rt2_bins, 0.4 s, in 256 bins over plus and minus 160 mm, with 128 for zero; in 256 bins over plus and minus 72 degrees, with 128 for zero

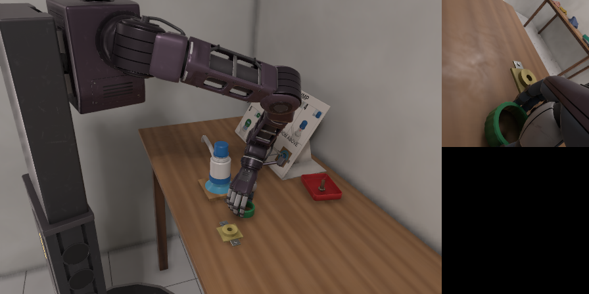R 345 -193 16, 0 0 -100, -89 -45 0, 49, tips 13 8 105, 17 70 105, 3 69 105, -11 64 103, -23 66 92. Base. Camera -197 -795 637, 53 71 -47, 81 -58 3

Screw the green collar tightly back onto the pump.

0 128 128 148 128 128 138 148 128 128 128 128 125 128 128 127 128 128 127 128 128 127 128 128 128 128
